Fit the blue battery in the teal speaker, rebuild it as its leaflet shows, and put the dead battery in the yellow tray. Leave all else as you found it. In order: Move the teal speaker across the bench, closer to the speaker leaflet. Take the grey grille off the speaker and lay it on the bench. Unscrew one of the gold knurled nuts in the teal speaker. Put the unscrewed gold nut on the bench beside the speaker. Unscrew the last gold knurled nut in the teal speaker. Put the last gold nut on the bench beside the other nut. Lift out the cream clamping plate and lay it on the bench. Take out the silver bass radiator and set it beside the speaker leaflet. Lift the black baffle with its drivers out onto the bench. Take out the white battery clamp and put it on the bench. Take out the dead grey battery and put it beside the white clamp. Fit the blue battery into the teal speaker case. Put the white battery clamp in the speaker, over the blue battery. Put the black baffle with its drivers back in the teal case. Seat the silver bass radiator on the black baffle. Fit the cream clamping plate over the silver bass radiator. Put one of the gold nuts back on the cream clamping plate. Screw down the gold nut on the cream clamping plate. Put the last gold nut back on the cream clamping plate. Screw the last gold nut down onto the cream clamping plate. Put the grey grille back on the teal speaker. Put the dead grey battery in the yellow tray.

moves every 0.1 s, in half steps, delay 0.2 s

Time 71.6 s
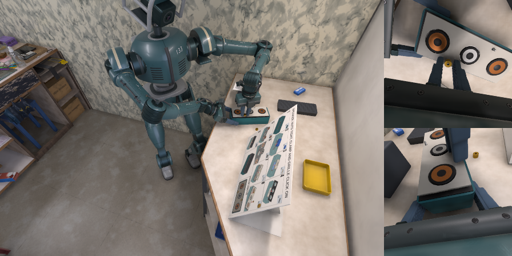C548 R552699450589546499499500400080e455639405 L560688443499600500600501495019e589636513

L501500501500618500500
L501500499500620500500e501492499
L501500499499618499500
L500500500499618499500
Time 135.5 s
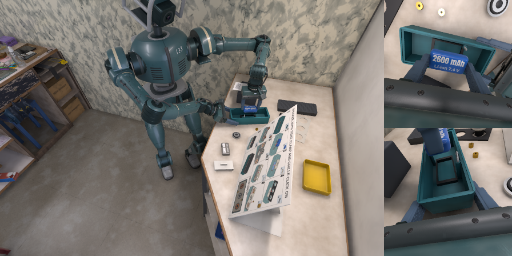C548 R552699450589545499499500400080e454639405 L567687450500600500400500502069e588634522

hold
hold
hold
L504512501513500493500
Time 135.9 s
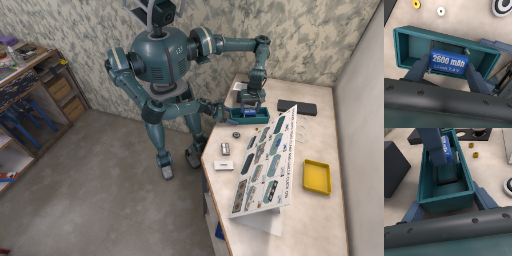C548 R552699450589545499499500400080e454639405 L567689450500600500400500502069e588634522

L507526502523500486500
L504532499519500490500
L503530500507500496500
L501524501
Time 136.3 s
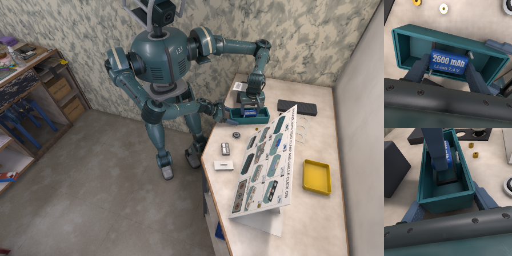C548 R552699450589545499499500400080e454639405 L568693450506599511400506502069e588639516

L500516500
L499508499
hold
L494500494
